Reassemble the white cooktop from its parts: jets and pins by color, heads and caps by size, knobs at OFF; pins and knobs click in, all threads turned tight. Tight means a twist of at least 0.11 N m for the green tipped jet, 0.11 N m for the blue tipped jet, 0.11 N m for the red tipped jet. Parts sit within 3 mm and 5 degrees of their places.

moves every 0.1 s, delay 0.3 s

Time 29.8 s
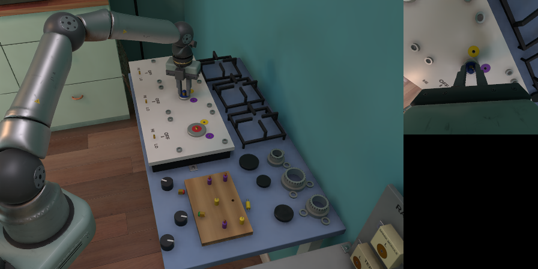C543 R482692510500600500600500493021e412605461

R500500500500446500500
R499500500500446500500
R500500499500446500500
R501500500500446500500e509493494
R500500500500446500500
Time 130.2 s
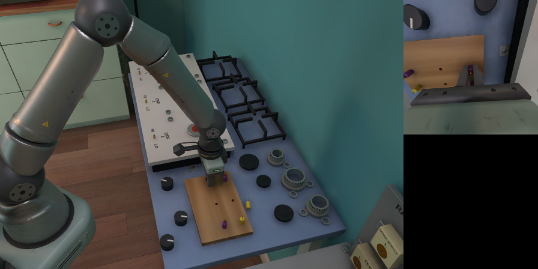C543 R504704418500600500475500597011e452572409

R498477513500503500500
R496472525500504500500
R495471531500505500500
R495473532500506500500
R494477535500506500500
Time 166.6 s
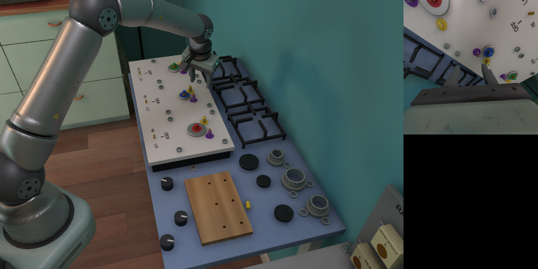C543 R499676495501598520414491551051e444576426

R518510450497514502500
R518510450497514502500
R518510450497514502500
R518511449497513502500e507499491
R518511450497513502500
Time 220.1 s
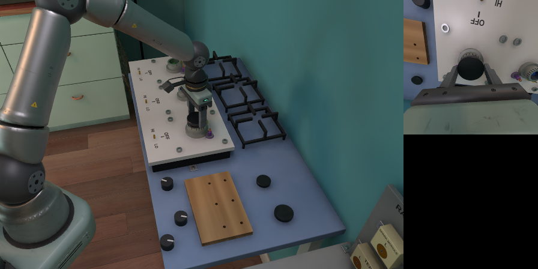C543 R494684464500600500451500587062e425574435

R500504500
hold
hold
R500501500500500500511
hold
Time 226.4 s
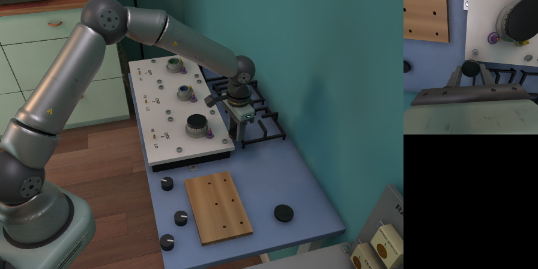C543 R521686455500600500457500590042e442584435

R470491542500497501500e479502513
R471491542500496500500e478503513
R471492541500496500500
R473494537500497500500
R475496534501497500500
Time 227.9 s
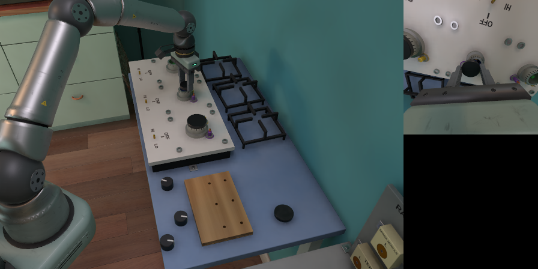C543 R483683509500600500443500582042e422591451

hold
hold
R500502499
R500503499
R500504500
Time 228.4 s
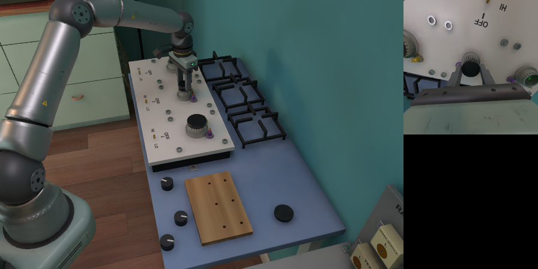C543 R483683510500600500443500582042e422592451

R500505500
R500505500
R500504500
R500502500
hold
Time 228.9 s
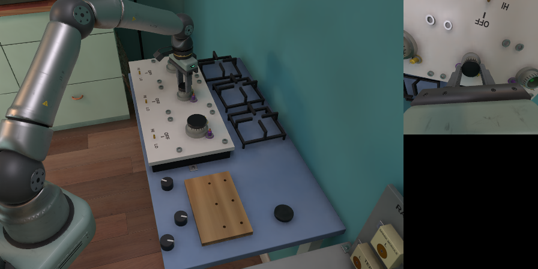C543 R483686509500600500443500582042e422593452

hold
R500502500500500500511
hold
R500501500
hold
R500495500
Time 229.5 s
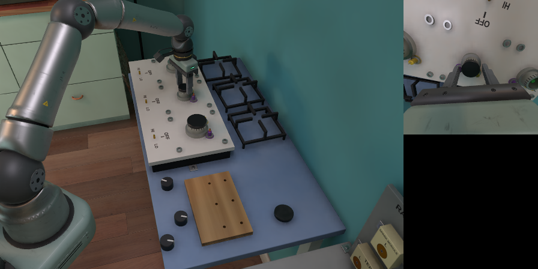C543 R483687509500600500443500582053e422593452

R501487499
R504481493e497491495
R509480485500501499500
R515485477500503498513
R521495468501504498500
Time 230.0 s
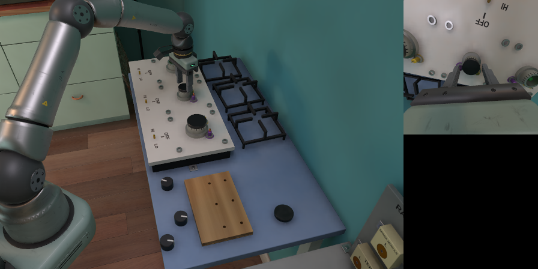C543 R484681507500600500443500582053e421591451

R526503461501505497500
R528507457500505497500
R529509455500505497500
R529510455501505497500
R528510454501505496500e511494490
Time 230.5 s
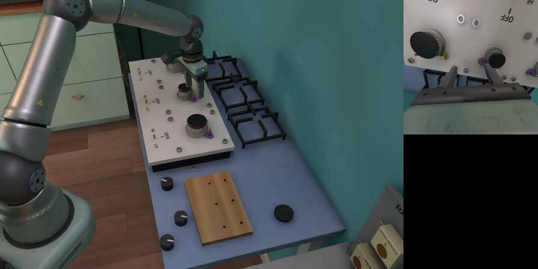C543 R495680489505600501450502586066e424583444

R529509455501505496500e512496491
R529509456501505497500
R529510455501505497500
R529510455501505496500
R529509455501505496500
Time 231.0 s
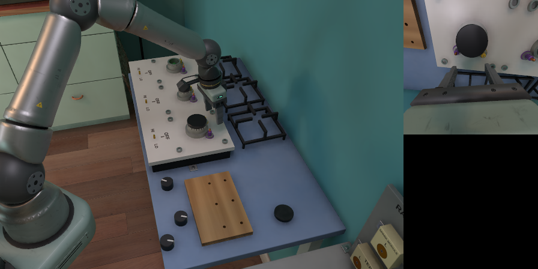C543 R511685464511599502458503591066e432580437

R529509455501505497500
R528510456501505497500
R528510455501505497500
R528509455501505497500e524505484
R529509455502505497500e524506483
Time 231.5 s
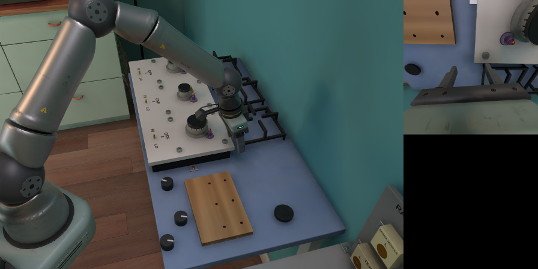C543 R527691439518598503468503595066e444579429

R529510455502505496500
R529510455502505496500
R529509456502505497500
R528509456501505497500
R527510458502505497500
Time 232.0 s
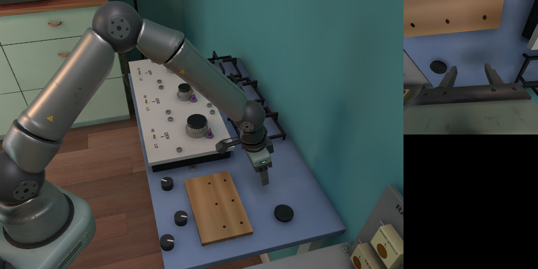C543 R543696413524597504477502597066e459583418

R521511467502504497500
R512512481
R504509493
R502504499
hold
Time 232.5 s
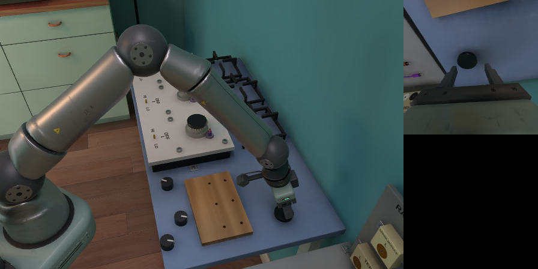C543 R556702394529596505485500599066e470588406

hold
R499506500
R499511499
R499512499
R500510500
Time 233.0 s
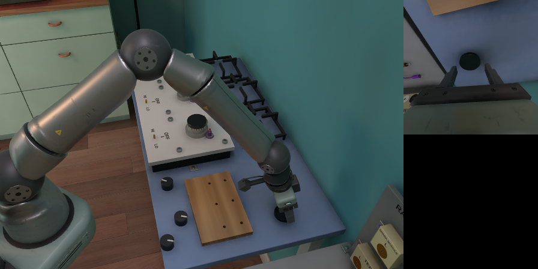C543 R556704393529596505485500599066e471590405

hold
R500501500
R500500500500501500460
R500500500500501500460
R500500500500500500460
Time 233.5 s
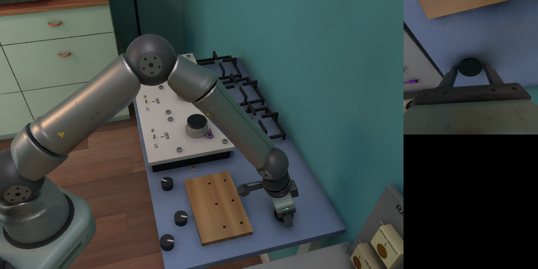C543 R556708393529596505485500599066e473591405

R500500500500500500490
R500500499500500500490
R500500500500500500490
hold
R500500500
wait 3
R500496500
R499492502500499500500
R492486515500496500500
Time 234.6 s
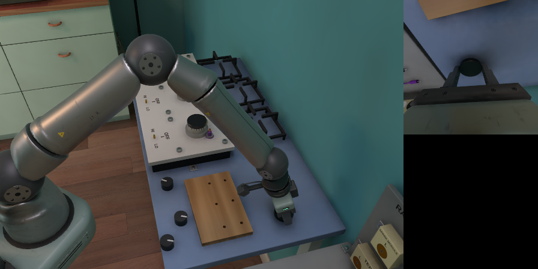C543 R556708393529596505485500599052e473592405

R485483529499493501500
R481481536499492501500e478486520
R481480535499492501500
R481480534499492501500
R481481536499492501500
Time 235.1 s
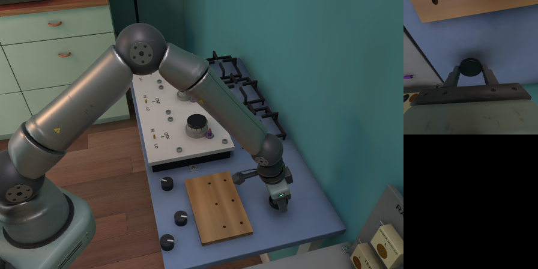C543 R550701404528596506476500597052e466586410

R481483537500492501500
R481483538500491501500
R479486539499491502500
R477488542499490501500
R476490545500490501500
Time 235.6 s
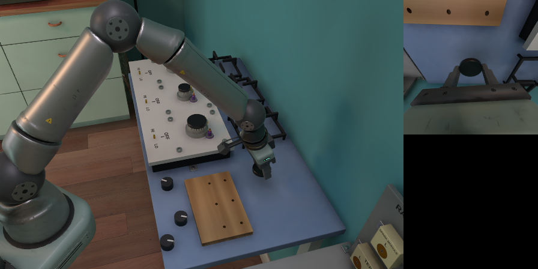C543 R540691424525596509461501592052e454578417

R476491546500490501500
R476492547500489501500
R475492547500489501500e482498514
R475491546500489501500e482499515
R475492547500489500500
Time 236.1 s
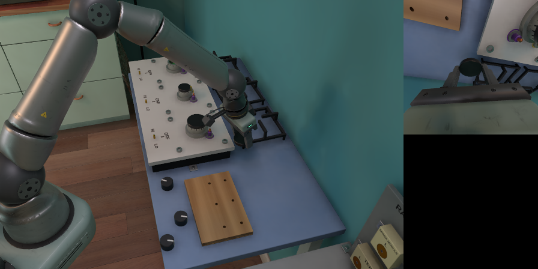C543 R526685449521597513444501583052e443575424

R475493547501489500500
R475492547501489501500
R475492546500489501500
R475492547501489500500
R475492547501489500500
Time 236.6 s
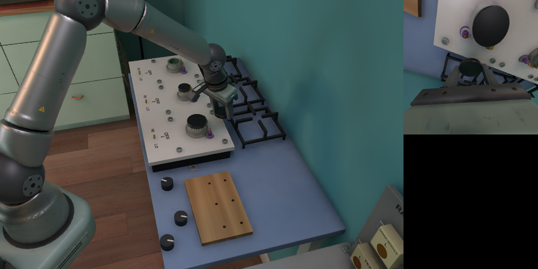C543 R513681476516597517427500569052e435576432

R476491547501489500500
R476492547501489500500
R475492547501489500500
R475492547501489500500e490513516
R475493546501489499500
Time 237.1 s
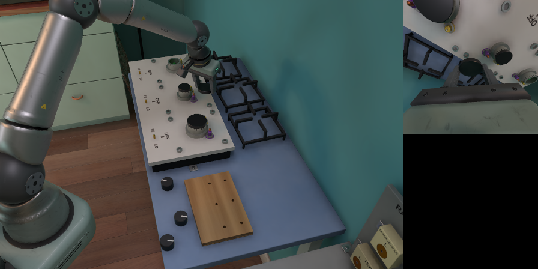C543 R497677505511597521413499550052e429579438

R476495545502490499500
R477497543502490500500
R478502541501490500500
R480507539501491499500
R481511537502492499500
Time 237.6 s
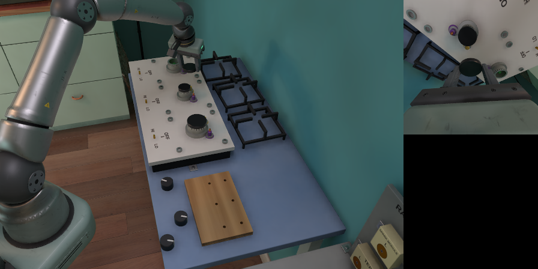C543 R484674530507596525405499531052e426588447

R481513535502492499500
R483514532502493499500
R484513529501493500500
R488510522501495500500
R493506513501497500500
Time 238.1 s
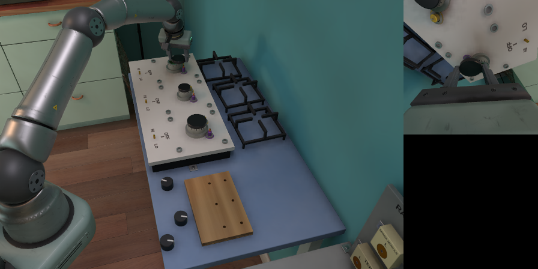C543 R475680548505596528402500517052e426603456

R497502506
hold
R500499500
hold
hold
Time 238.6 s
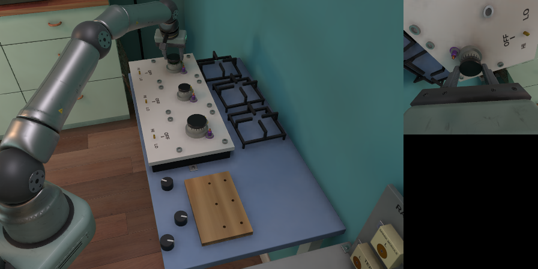C543 R471684555503596529401500512052e427611460

hold
R500501500
R500503500
R500504500
R500504500
R500504500
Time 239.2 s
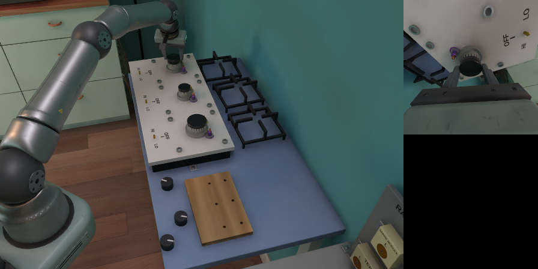C543 R471684555503596529401500512052e427612460

R500504500
R500503500
hold
hold
R500502500500500500511
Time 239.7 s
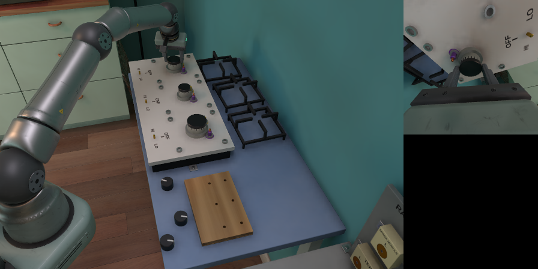C543 R471686556503596529401500512052e427613460

hold
hold
hold
R500495497
R501488493499500500500
R501478488498501501500
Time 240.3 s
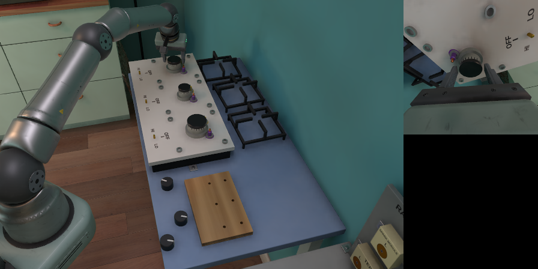C543 R471687556503596529401500512063e427613460

R501468484498502501500
R501464479498502501500
R501467476498503502500
R503474473498503503486e493471485
R503481467497503503500e492472484
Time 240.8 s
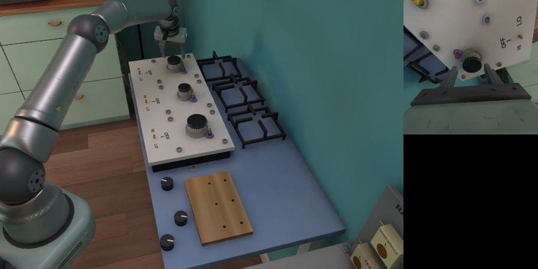C543 R471673548503596527401499514063e426600455

R503490461496504503500e494471481
R504499455496505503500
R504506451495506503500
R504509449495506503500
R504510448495506503500
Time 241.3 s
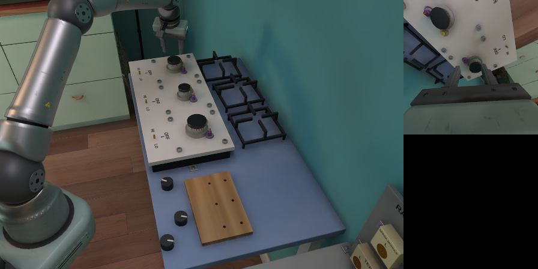C543 R473665531500597522402495521049e422583445

R504510447495506503500
R504511447494506503500
R504510447494505503500
R505510448495505503500
R504510448495506503500
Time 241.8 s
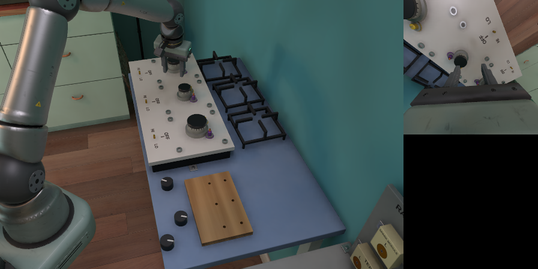C543 R475670499496599513406491534049e421571433

R504511448494506503500e500492488
R504510448494506503500
R504510448494506503500
R504510447494506502500
R504510447494506502500
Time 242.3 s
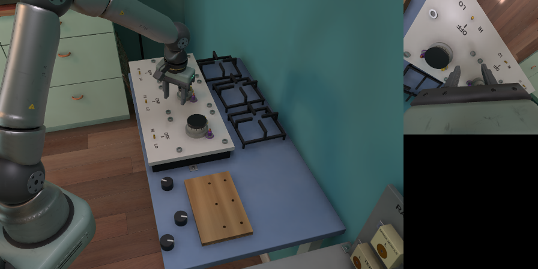C543 R477676472491600505411490544049e422565425

R504510448495506502500
R505510448495506502500
R504510448494505502500
R504510448494505502500e507501496
R504510447494506502500
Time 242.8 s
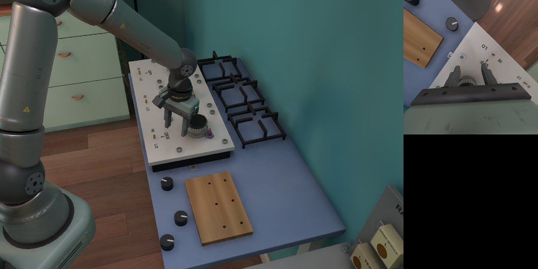C543 R479681442487599496417491555049e425562418

R504511448494506502500
R504512449494506501500
R503514453494505501500
R504516456495504501500
R504520461495504501500
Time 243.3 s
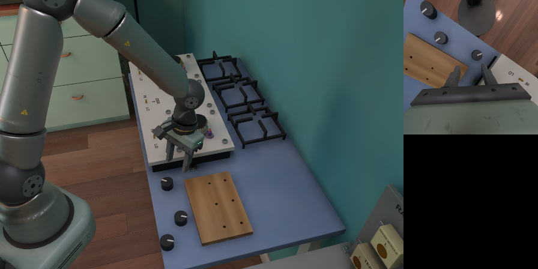C543 R481687413482598487424495565049e431563415

R503522468496504500500
R501520476497503500500
R501515484
R501509492499501500500
hold
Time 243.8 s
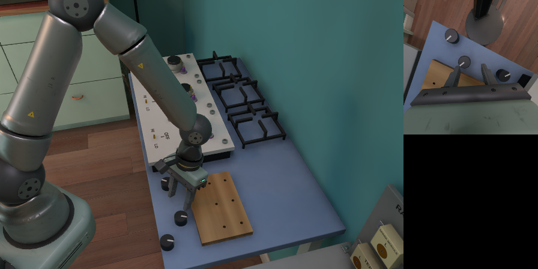C543 R482698391479596481430499571049e443570416

R500500500
hold
hold
R500507501
R500514501
R500515500
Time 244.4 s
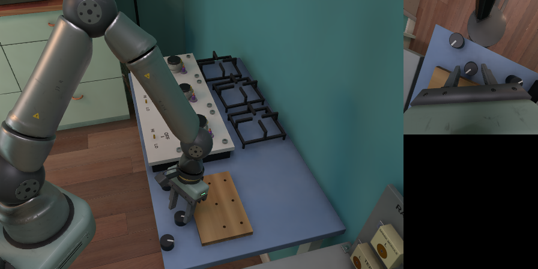C543 R483701388479596480430500572049e445571416

R500512500
R500507500
hold
hold
R500500500500500500460
